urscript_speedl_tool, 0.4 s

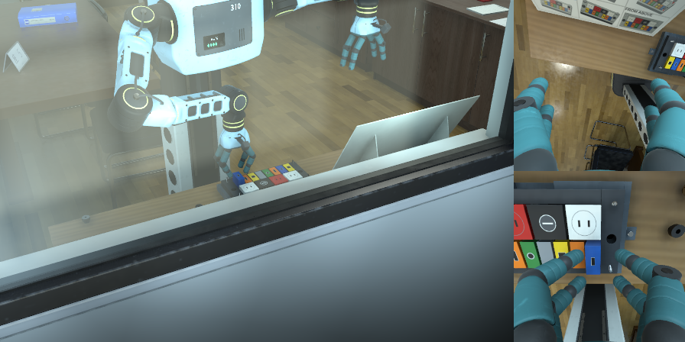R -88 875 1508, -1 100 0, -90 -1 -44, 34, tips 19 -25 131, 19 25 131, -19 25 131, -19 -25 131. L 304 628 1722, 0 100 0, -81 0 -59, 112, tips 19 66 131, 19 -66 131, -19 -66 131, -19 66 131. Base. Camera 966, -1 51 86, 100 3 0

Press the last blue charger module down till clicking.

speedl(in_tool([-0.001, 0.025, 0.060, 0.00, 0.00, 0.00]), a=5) # right
rq_move(178) # right
set_thumb([0.000, 0.000, 0.000]) # right
set_index([0.000, 0.000, 0.000]) # right
set_middle([0.000, 0.000, 0.000]) # right
set_ring([0.000, 0.000, 0.000]) # right
speedl(in_tool([0.000, 0.001, 0.000, 0.00, 0.00, 0.00]), a=5) # left
rq_move(0) # left
set_thumb([0.000, 0.000, 0.000]) # left
set_index([0.000, 0.000, 0.000]) # left
set_middle([0.000, 0.000, 0.000]) # left
set_ring([0.000, 0.000, 0.000]) # left
set_base([0.000, 0.000, 0.000])
